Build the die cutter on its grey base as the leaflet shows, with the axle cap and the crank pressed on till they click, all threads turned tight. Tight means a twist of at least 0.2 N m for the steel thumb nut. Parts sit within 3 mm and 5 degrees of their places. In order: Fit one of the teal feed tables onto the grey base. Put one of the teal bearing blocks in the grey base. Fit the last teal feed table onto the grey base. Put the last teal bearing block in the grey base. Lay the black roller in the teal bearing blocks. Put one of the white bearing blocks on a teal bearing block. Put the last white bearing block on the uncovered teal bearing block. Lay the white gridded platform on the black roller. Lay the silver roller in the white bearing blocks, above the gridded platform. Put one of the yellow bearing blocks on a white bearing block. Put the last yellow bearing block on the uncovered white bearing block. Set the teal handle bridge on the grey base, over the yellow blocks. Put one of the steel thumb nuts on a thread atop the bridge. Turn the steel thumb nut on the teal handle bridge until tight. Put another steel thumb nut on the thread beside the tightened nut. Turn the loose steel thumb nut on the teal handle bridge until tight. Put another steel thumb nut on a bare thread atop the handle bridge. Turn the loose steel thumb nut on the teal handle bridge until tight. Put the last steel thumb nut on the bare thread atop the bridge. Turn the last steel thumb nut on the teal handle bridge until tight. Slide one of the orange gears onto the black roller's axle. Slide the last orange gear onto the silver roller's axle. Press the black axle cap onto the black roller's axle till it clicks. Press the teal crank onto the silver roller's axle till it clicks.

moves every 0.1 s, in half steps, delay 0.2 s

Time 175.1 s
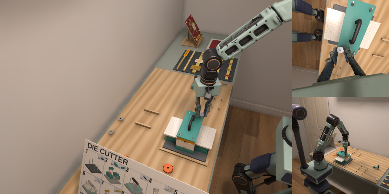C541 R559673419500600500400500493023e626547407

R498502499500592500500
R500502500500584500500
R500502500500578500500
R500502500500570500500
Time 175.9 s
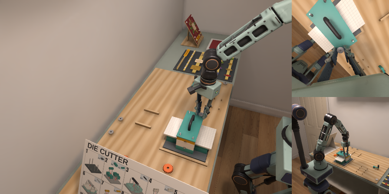C541 R559673419499600500435500576025e623545400

R500500500500502500509
hold
hold
R502496501
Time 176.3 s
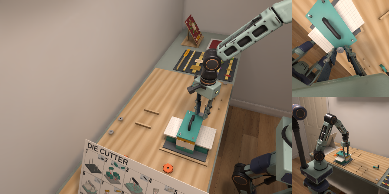C541 R559673419499600500436500576034e623545400

R503472502500494500500e517492491
R507450509500486500500e529486482
R522460534500476500500
R537484559500466500510
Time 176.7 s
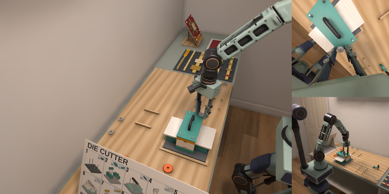C541 R559669419499600500433499574034e626544398

R547506574500462500500
R549518575500462500500
R550524573501462498500
R547526574501462498500e522514545
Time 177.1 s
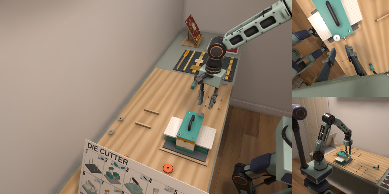C541 R568666432499600500417499556044e631544401

R547524574500462500500e524518549
R547524574500462500500e526518546
R548524572503462499500e526520543
R547524574503462499500
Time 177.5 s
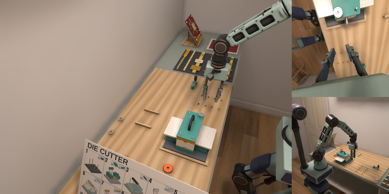C541 R578672448499600500404500530044e636548411

R549524575500462500500
R548524572500462500500
R550524573503462499500
R547522574503462499500e535534544
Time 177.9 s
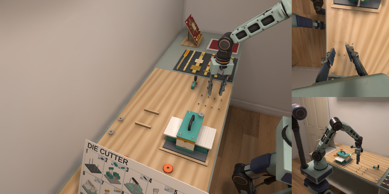C541 R589677464500600499400500501044e643553421

R545522573500464500500e538538546
R547524574500462500500e536540542
R547524574503462499500e533540538
R547524574503462499500
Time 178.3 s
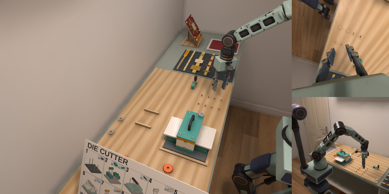C541 R600682480500600499404500473044e651562431

R547522574502462501500
R549524575502462501500
R547524574503462499500
R546522571501464498500e526554534
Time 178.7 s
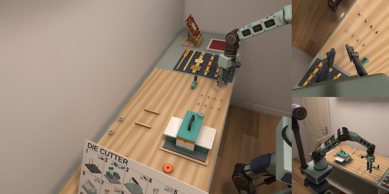C541 R610688497500600500416500446044e658572440

R539520565501468498500
R532516552502474501500
R518508529502486501500
R507502509503496499500
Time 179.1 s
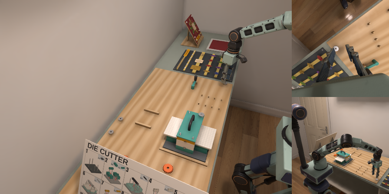C541 R620692511500600500432500426044e663583446

hold
hold
R498516499
R498534499
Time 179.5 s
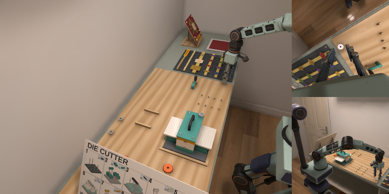C541 R621693513500600501435501424044e663583446

R498540499
R498530499
R498520499
R500510500
